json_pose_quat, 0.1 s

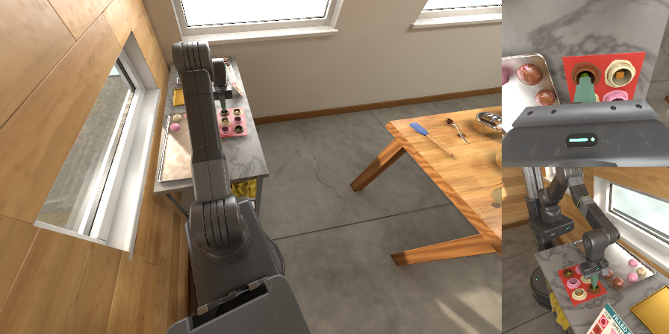R 736 -194 54, 0 0 -100, -24 -97 0, 0. Base. Camera -101 -27 692, 52 -21 -83, -37 -93 0
{"arm": {"position": [0.736, -0.194, 0.054], "rotation": [0.001, -0.993, 0.121, 0.000], "gripper": 0.000}, "base": [0.000, 0.000, 0.000]}

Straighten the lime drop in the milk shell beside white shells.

{"arm": {"position": [0.736, -0.193, 0.048], "rotation": [0.001, -0.993, 0.122, 0.001]}}
